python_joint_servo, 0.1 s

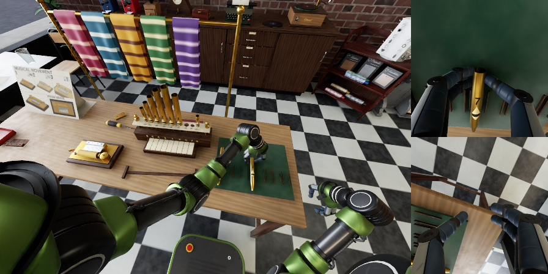R joints 40 -6 129 35 -98 125, 393 -407 71, 5 -8 -100, -90 -43 -1, 39, tips 0 -29 145, 12 28 146, -12 27 146. L joints -31 32 70 33 -79 124, 574 -149 26, 0 0 -100, 4 -100 0, 15, tips 0 16 144, 12 -17 146, -12 -17 146. Torso joints 551. Base. Head 11 52. Camera 107 13 770, 61 12 -79, 20 -98 0
right.servo_j([0.701, -0.099, 2.253, 0.608, -1.704, 2.189])
right.gripper.move(0.039)
right.move_thumb(0.000, -0.029, 0.145)
right.move_index(0.012, 0.028, 0.146)
right.move_middle(-0.012, 0.027, 0.146)
left.servo_j([-0.547, 0.559, 1.225, 0.576, -1.386, 2.165])
left.gripper.move(0.015)
left.move_thumb(0.000, 0.016, 0.144)
left.move_index(0.012, -0.017, 0.146)
left.move_middle(-0.012, -0.017, 0.146)
torso.move(0.551)
base.move(0.000, 0.000, 0.000)
head.move(0.201, 0.902)

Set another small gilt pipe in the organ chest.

right.servo_j([0.701, -0.100, 2.254, 0.608, -1.704, 2.188])
right.move_index(0.012, 0.027, 0.146)
left.servo_j([-0.542, 0.530, 1.343, 0.555, -1.433, 2.183])
left.gripper.move(0.001)
left.move_thumb(0.000, -0.010, 0.131)
left.move_index(0.012, 0.006, 0.136)
left.move_middle(-0.012, 0.006, 0.136)
